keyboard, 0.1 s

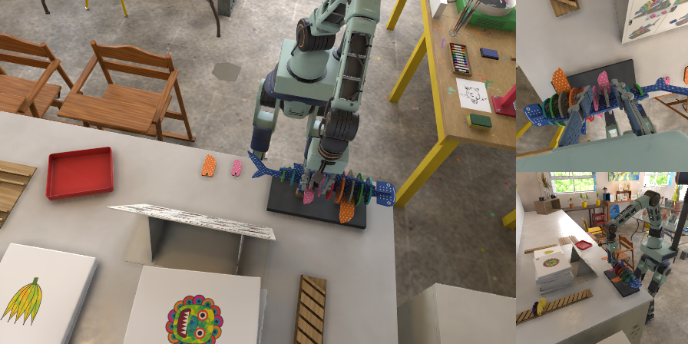R 244 907 556, 0 100 3, -99 0 17, 44. Base. Camera 1100, 7 83 55, 100 -9 0

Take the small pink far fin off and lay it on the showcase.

> f4
